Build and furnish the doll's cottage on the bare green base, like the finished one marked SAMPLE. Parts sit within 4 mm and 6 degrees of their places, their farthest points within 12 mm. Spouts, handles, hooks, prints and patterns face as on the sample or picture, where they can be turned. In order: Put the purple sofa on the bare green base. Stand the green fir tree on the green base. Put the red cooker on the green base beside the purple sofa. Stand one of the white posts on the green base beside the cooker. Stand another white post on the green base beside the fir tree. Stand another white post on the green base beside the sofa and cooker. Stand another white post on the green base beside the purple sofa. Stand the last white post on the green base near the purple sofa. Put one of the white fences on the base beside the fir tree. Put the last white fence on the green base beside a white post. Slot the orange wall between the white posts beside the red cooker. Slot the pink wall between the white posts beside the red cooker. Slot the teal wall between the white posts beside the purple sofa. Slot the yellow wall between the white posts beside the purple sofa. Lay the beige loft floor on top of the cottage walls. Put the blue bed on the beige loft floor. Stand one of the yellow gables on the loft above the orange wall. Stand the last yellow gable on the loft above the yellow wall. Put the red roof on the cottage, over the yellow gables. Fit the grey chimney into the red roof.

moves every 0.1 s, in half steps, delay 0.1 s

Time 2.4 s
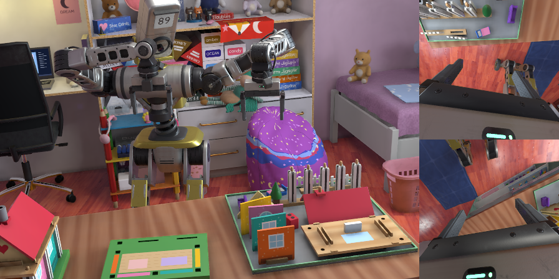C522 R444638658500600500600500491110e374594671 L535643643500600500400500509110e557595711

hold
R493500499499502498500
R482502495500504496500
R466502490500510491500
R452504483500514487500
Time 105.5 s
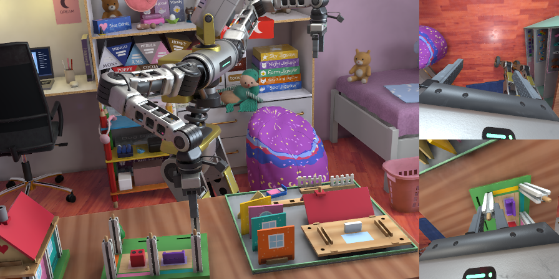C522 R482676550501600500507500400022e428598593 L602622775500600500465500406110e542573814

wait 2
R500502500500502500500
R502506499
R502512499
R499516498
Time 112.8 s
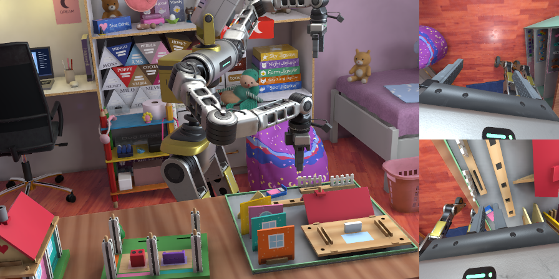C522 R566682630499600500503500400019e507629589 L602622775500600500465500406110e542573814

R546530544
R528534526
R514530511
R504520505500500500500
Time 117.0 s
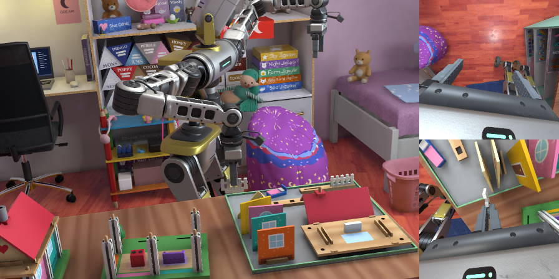C522 R505677592501600500504500400005e436600588 L602622775500600500465500406110e542573814

R408510444499498503500
R409510446
R408510444
R408510447
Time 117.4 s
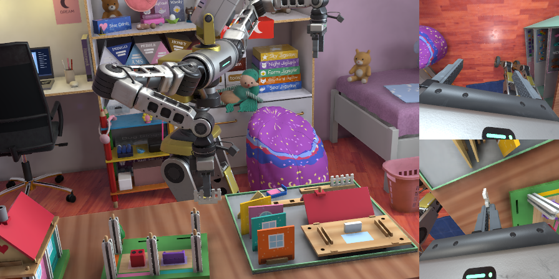C522 R487679582500600500505500400005e426593596 L602622775500600500465500406110e542573814

R408510447
R408510447500498500500e468488540
R408510449e472498534
R412508452e479502526
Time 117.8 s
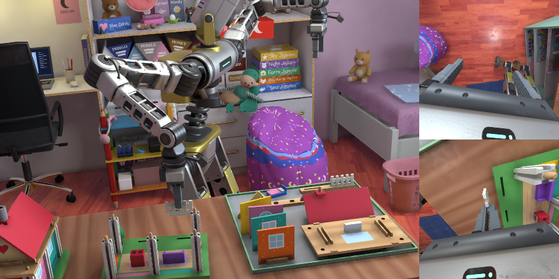C522 R467681571500600500506500400005e418588606 L602622775500600500465500406110e542573814

R416510454
R428520462
R445528469
R466532481
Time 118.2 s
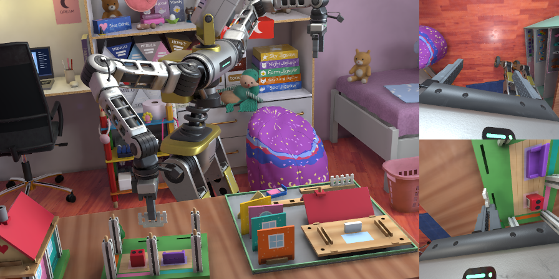C522 R448686561500600500506500400005e415590609 L602622775500600500465500406110e542573814

R485530492
R496520497
R499510498
hold
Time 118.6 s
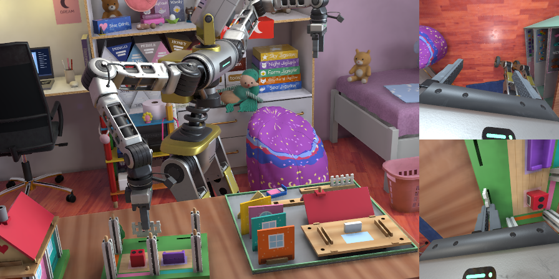C522 R446690560500600500506500400005e416591608 L602622775500600500465500406110e542573814

hold
hold
R504506498500498500500
R505512496
R503516496
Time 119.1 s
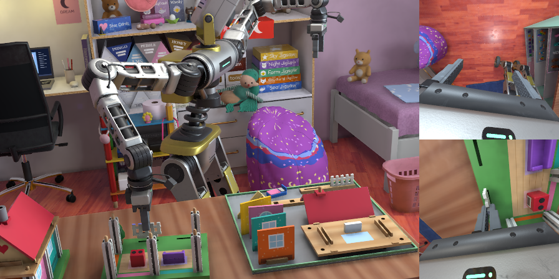C522 R447692559500600500507500400005e416592607 L602622775500600500465500406110e542573814

R500516500
R500516500
R500518500
R500522500e503514492
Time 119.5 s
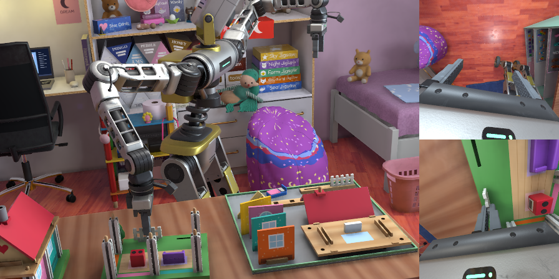C522 R447695559500600500507500400005e417593605 L602622775500600500465500406110e542573814

R500524500e503516492
R500518500
hold
hold
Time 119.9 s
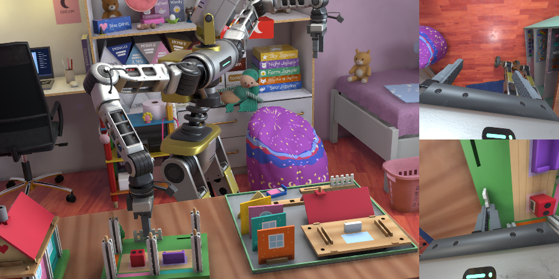C522 R447696559500600500507500400006e417594605 L602622776500600500465500406110e542573814

hold
R500510500
R500502500502500499514
hold
hold
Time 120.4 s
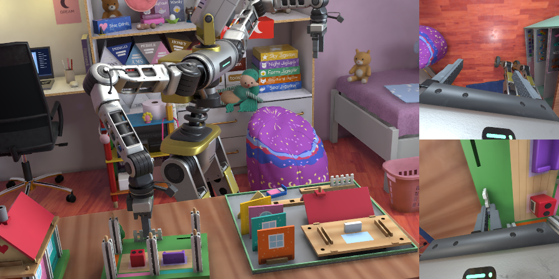C522 R447696559500600500507500400019e417594605 L602622775500600500465500406110e542573814

R501498502
R500494500
R500480500
R501462502
